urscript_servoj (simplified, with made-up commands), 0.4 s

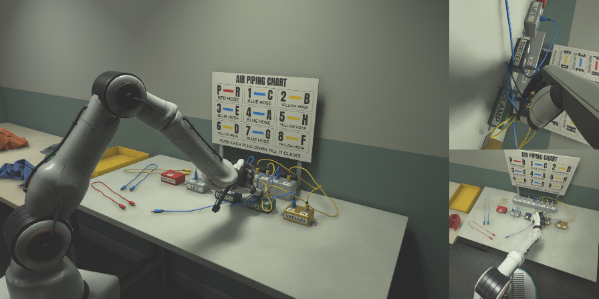R joints 36 30 108 -34 -35 -33, 708 -401 64, 50 -72 -48, 82 58 -1, 0, tips 26 52 154, 27 79 157, 9 64 89, -14 62 79, -31 60 72. Torso joints 471. Base. Camera -461 -540 596, 93 22 -30, 24 -97 1
servoj([0.6293, 0.5152, 1.8870, -0.5952, -0.6134, -0.5737])
rq_move(255)
set_thumb([0.026, 0.052, 0.154])
set_index([0.027, 0.079, 0.157])
set_middle([0.009, 0.064, 0.089])
set_ring([-0.014, 0.062, 0.079])
set_little([-0.031, 0.060, 0.072])
set_torso([0.471])
set_base([0.000, 0.000, 0.0000])

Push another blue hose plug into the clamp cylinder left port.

servoj([0.6289, 0.5230, 1.8859, -0.5873, -0.6166, -0.5801])
set_thumb([0.028, 0.067, 0.147])
set_index([0.029, 0.065, 0.148])
set_little([-0.031, 0.060, 0.073])
